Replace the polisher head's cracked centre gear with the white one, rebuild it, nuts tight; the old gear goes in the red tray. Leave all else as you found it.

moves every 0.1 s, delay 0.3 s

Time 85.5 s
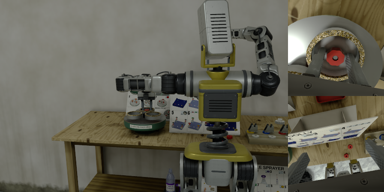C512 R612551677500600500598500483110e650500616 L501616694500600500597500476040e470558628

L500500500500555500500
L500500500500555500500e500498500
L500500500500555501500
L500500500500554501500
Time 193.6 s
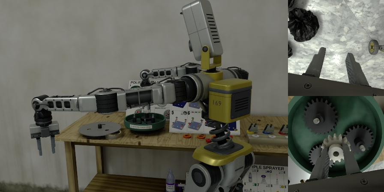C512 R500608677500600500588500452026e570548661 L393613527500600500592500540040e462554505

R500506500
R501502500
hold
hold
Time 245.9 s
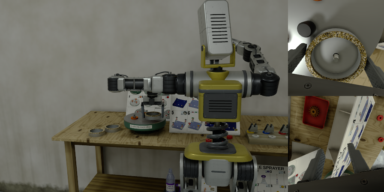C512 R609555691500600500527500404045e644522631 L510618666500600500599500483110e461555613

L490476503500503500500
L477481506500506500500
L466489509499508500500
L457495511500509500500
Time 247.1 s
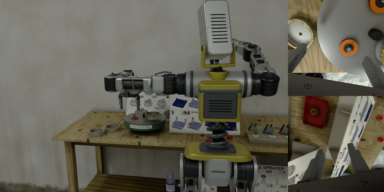C512 R609555691500600500527500404045e644522631 L471608676500600499589499455110e458553605

L463527510500511501500
L473534507500510501500
L482539505501510501500e505507513
L490535503501508501500e504505511
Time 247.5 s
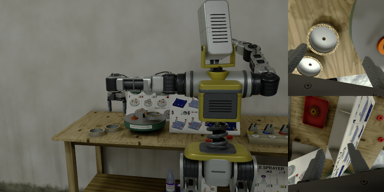C512 R609555691500600500527500404045e644522631 L452614681501600500581499441110e459554609

L496526502500506500500
L499514501
hold
L500500500501500501500
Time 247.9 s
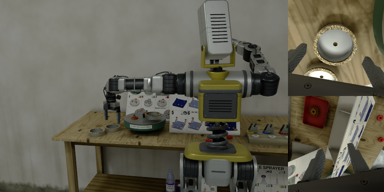C512 R609556691500600500527500404045e645522631 L445630683500600500572500431110e461557615

hold
hold
L501504500
L501508500
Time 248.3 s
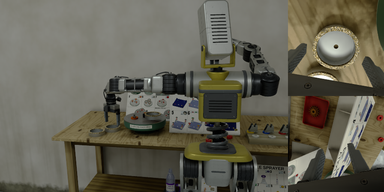C512 R609555691500600500527500404045e644522631 L444632683500600500571500429110e462558616

L500512500
L499514500
L499515500
L500515500
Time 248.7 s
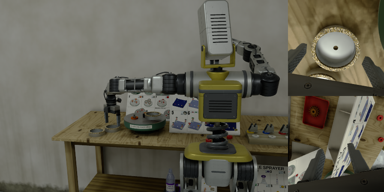C512 R609555691500600500527500404045e644522631 L445634683500600500571500429110e462559616

L501512500
L500509500
hold
L500502500
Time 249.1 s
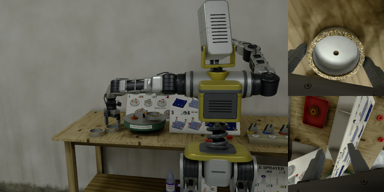C512 R609555691500600500527500404045e644522631 L445641683500600500571500429110e463561618

hold
L500500500
L500499500500500500460
L500499500500500500460
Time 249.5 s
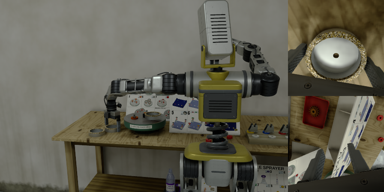C512 R609555691500600500527500404045e644522631 L445642683500600500571500429110e464562618

L500500500500500500460
L500500500500500500490
L500500500500500500490
L500500500500500500490
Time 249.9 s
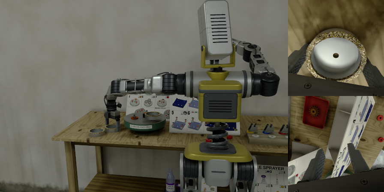C512 R609555691500600500527500404045e644522631 L445642683500600500571500429097e464562618

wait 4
L500494500500499500500
L500486500
L502473501500497500500
L504461501500494500500
L508454502500491500500
L512453502500489500500
L521457504500489499500
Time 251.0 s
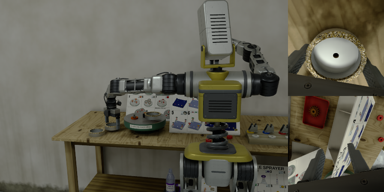C512 R609556691500600500527500404045e644522631 L445637683500600500572500431097e463560617

L530464506500489499500
L539473508500488500500
L546479509500488500500
L549484510500489500500e505496512
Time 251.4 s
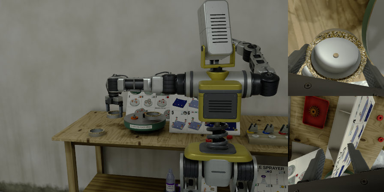C512 R609555691500600500527500404045e644522631 L450618684500600500582500443097e461556613

L550488510500489500500e507496515
L551491510500488499500e509499517
L551492510500488499500e510499519
L548495509500489500500
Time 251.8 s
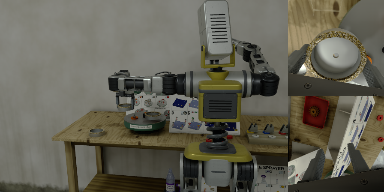C512 R609555691500600500527500404045e644522631 L467609687500600500590500456097e462554616

L543499508500490500500
L532508506500492500500
L520514504500495499500
L509515501
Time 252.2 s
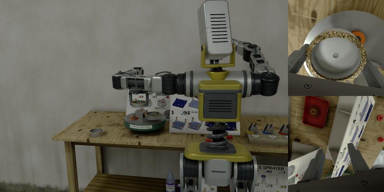C512 R609556691500600500527500404045e644522631 L491605692500600500597500475097e467553624

L502510500
L500504500
L500500500
hold
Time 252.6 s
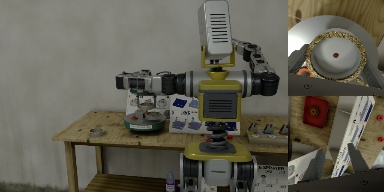C512 R609556691500600500527500404045e644522631 L501611694500600500599500483097e470555629

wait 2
L500499499
L500500499
L500502499
L500503500
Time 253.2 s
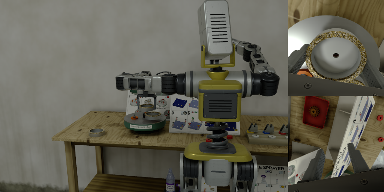C512 R609556691500600500527500404045e644522631 L501612694500600500599500483097e470556629

L500504500
L500504500
L500503500
L500503500
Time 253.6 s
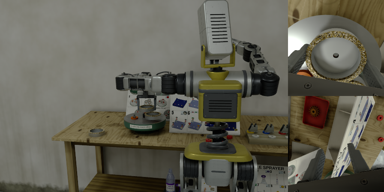C512 R609556691500600500527500404045e644522631 L501614694500600500599500483097e470556629

L500503500
L500503500
L500504500
L500504499
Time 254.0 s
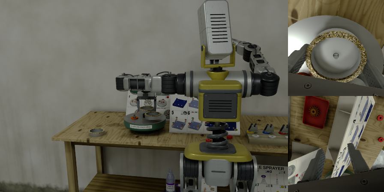C512 R609556691500600500527500404045e644522631 L501616694500600500599500483097e470557629

hold
hold
L501501500500500500513
hold
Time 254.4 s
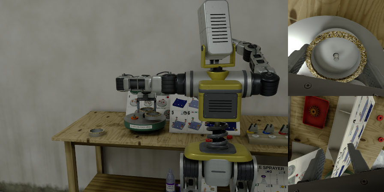C512 R609555691500600500527500404045e644522631 L501618694500600500599500483097e470558629

hold
hold
hold
hold
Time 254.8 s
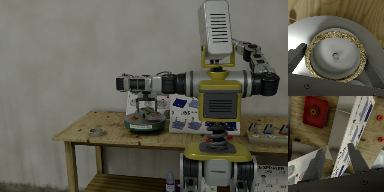C512 R609555691500600500527500404045e644522631 L501618694500600500599500483110e470558629

L499493500
L499485499
L496478498
L491477497500501500500
L480481493500503500500
L468488488500504500500
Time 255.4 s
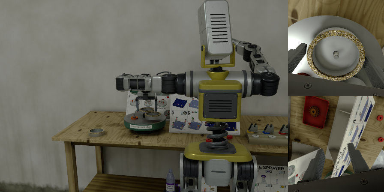C512 R609556691500600500527500404045e644522631 L501616694500600500599500483110e470557628

L459494485500504500500
L455498484500504500500
L454501483499505500500
L453503483499505501500
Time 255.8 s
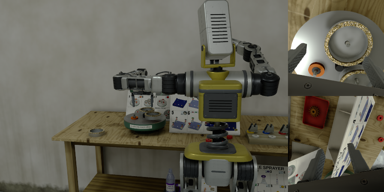C512 R609556691500600500527500404045e644522631 L492607690500600500598500479110e466555623

L453506483500505501500
L454509483500504500500
L455513483500504500500
L456516484500505500500
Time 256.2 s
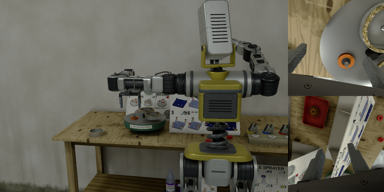C512 R609555691500600500527500404045e645522631 L475607684500600500596499473110e460554612

L457518484500505500500
L457520484500504501500
L457521484500504501500
L458522484500505500500
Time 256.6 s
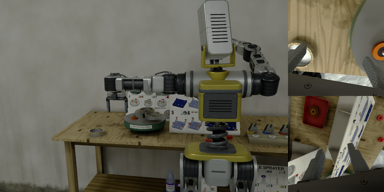C512 R609555691500600500527500404045e645522631 L452613676501600500594499465110e457553604

L461523485500505500500
L466523488500504501500
L476521491500503501500
L485517495500502501500
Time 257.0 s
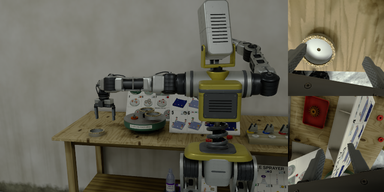C512 R609555691500600500527500404045e645522631 L433622669501600500591499459110e457554603

L493509498
L498503499501501500500
L500500500
L500500500500500500500
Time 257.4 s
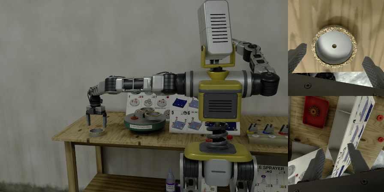C512 R609555691500600500527500404045e645522631 L422631665500600500589500455110e458557606

hold
hold
L501503500
L501507500
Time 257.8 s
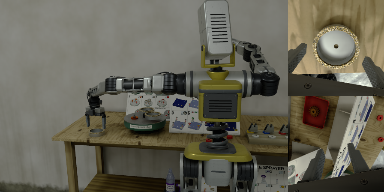C512 R609555691500600500527500404045e645522631 L421632665500600500589500454110e458557606

L500511500
L499514500
L500516500
L500516500
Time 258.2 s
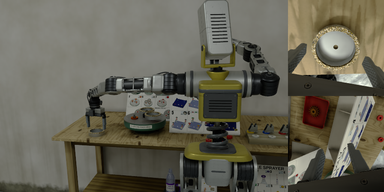C512 R609555691500600500527500404045e644522631 L422633665500600500589500454110e458557607

L500512500
L500508500
L500504500
hold
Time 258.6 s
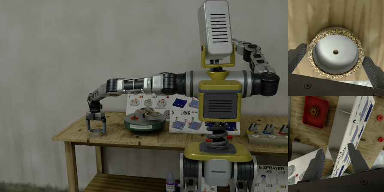C512 R609555691500600500527500404045e644522631 L422640665500600500589500454110e459560609

hold
L500500500500500500460
L500500500500500500460
L500500500500500500460
